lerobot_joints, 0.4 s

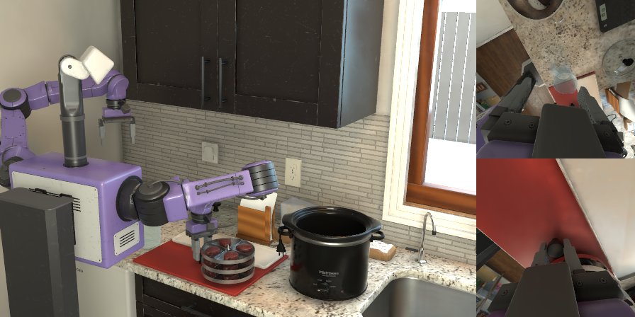R joints 108 52 54 123 -70 -77 30, 407 -187 951, 0 0 -100, 87 -50 0, 32. L joints 142 41 60 93 87 119 -126, 480 202 1276, 0 0 -100, 77 -64 0, 94. Torso joints 837. Base. Camera -1100 -1089 1780, 86 44 -27, 46 -89 1
{"right_j1.pos": 108.1, "right_j2.pos": 51.5, "right_j3.pos": 53.8, "right_j4.pos": 122.6, "right_j5.pos": -70.4, "right_j6.pos": -77.4, "right_j7.pos": 30.0, "right_grip.pos": 34, "left_j1.pos": 142.1, "left_j2.pos": 40.6, "left_j3.pos": 60.3, "left_j4.pos": 92.9, "left_j5.pos": 87.2, "left_j6.pos": 118.9, "left_j7.pos": -126.2, "left_grip.pos": 100, "t1.pos": 837.0, "forward.pos": 0.0, "left.pos": 0.0, "turn_left.pos": 0.0}

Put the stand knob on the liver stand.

{"right_j1.pos": 110.0, "right_j2.pos": 52.1, "right_j3.pos": 54.2, "right_j4.pos": 123.2, "right_j5.pos": -68.1, "right_j6.pos": -78.8, "right_j7.pos": 29.8, "right_grip.pos": 26, "left_j1.pos": 142.1, "left_j2.pos": 40.6, "left_j3.pos": 60.3, "left_j4.pos": 93.0, "left_j5.pos": 87.2, "left_j6.pos": 118.9, "left_j7.pos": -126.2, "left_grip.pos": 100, "t1.pos": 837.1, "forward.pos": 0.0, "left.pos": 0.0, "turn_left.pos": 0.0}
